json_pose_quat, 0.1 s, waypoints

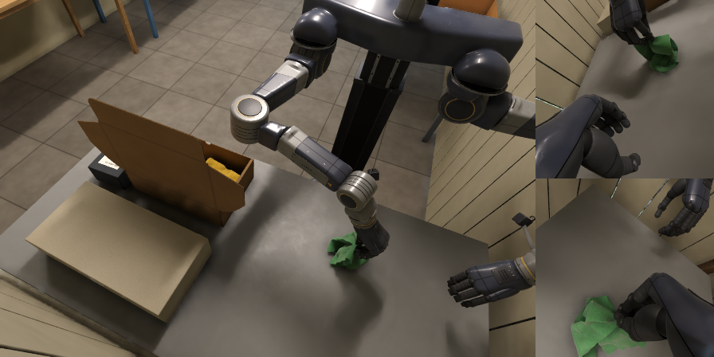R 437 102 886, -3 -19 -98, 10 98 -19, 0, tips 14 45 123, 21 50 126, 2 49 126, -13 47 122, -27 49 109. L 452 365 902, 0 0 -100, -53 85 0, 40, tips 15 -19 124, 21 -74 126, 4 -74 126, -12 -75 122, -27 -77 109. Base. Camera 858 -24 1642, -55 -21 -81, -40 92 4
{"right": {"position": [0.437, 0.102, 0.886], "rotation": [0.008, -0.052, -0.994, 0.097], "gripper": 0.000, "thumb": [0.014, 0.045, 0.123], "index": [0.021, 0.050, 0.126], "middle": [0.002, 0.049, 0.126], "ring": [-0.013, 0.047, 0.122], "little": [-0.027, 0.049, 0.109]}, "left": {"position": [0.452, 0.365, 0.902], "rotation": [0.002, 0.273, -0.962, 0.002], "gripper": 0.040, "thumb": [0.015, -0.019, 0.124], "index": [0.021, -0.074, 0.126], "middle": [0.004, -0.074, 0.126], "ring": [-0.012, -0.075, 0.122], "little": [-0.027, -0.077, 0.109]}, "base": [0.000, 0.000, 0.000]}

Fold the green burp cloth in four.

{"right": {"position": [0.436, 0.105, 0.877], "rotation": [0.006, -0.056, -0.994, 0.091], "thumb": [0.020, 0.078, 0.105], "index": [0.018, 0.029, 0.115], "middle": [0.005, 0.037, 0.119], "little": [-0.028, 0.049, 0.109]}, "left": {"position": [0.452, 0.364, 0.902], "rotation": [0.002, 0.275, -0.962, 0.002]}, "base": [-0.001, -0.001, 0.000]}
